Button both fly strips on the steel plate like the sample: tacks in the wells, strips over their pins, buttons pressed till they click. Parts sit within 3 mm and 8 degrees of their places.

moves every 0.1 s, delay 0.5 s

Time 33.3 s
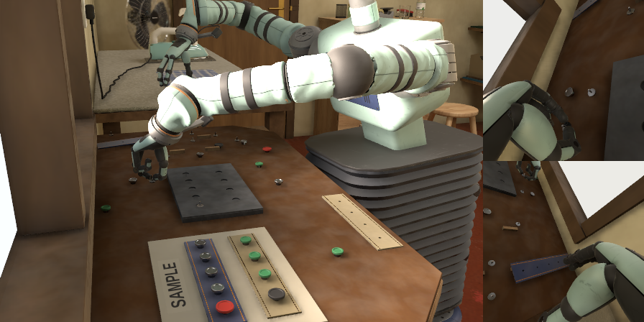C520 R454561585500600500436500423081t513490603i518589604m503590605e503521669 L454591476499600500589500454003t515473591i515452592m506463556e546532453

L543501484e537495486
L537503486
L529504489
L521504493
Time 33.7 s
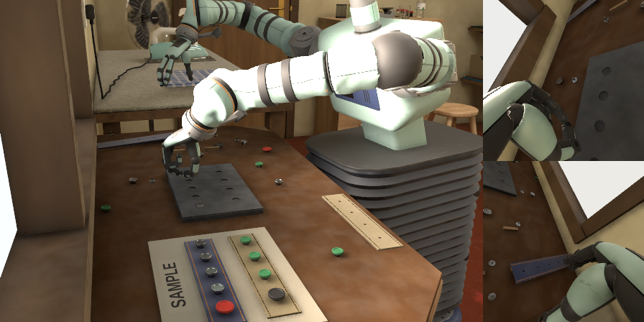C520 R454561585500600500436500423081t513490603i518589604m503590605e503522669 L472588470499600500589501455003t515473591i515452592m506462554e562526442

L512503496
L505501499
L502499500500500499500
hold
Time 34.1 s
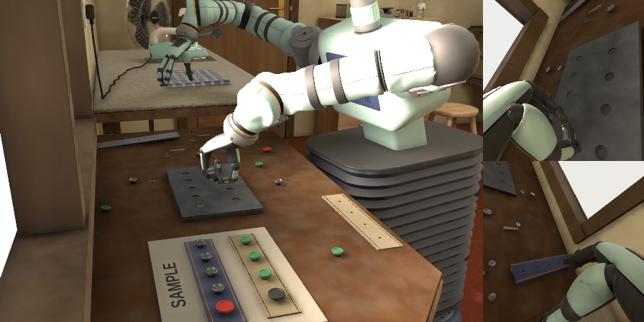C520 R455561585500600500436500423081t513490603i518589604m503590605e503522669 L490589463499600500589501454003t515473591i515452592m506462554e579524435

hold
L502504502
L502509503
L502510503
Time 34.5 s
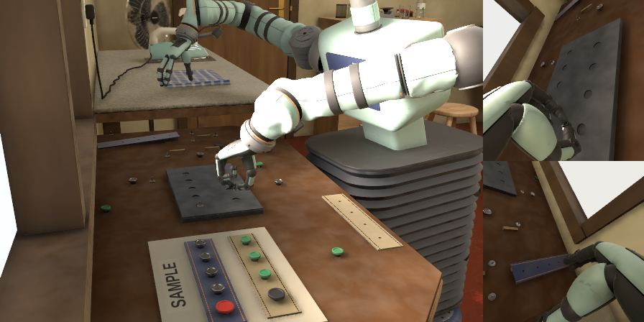C520 R454561585500600500436500423081t513490603i518589604m503590605e502522669 L496590461500600500589500454003t515473591i515452592m506462554e584524434

L502508502
L502505501
L501502501
hold
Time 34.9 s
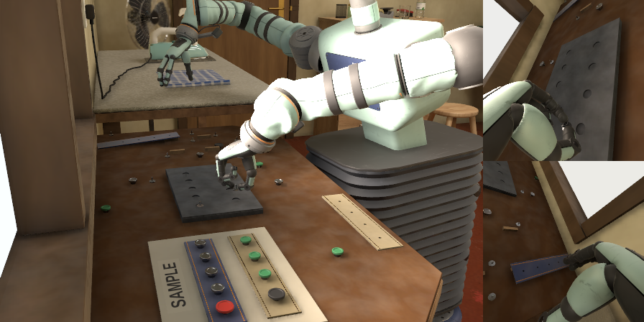C520 R455561585500600500436500423081t513490603i518589604m503590605e502522669 L496592461500600500589500454003t515473591i515452592m506462554e584525434

L501499500
hold
hold
Lt500497499
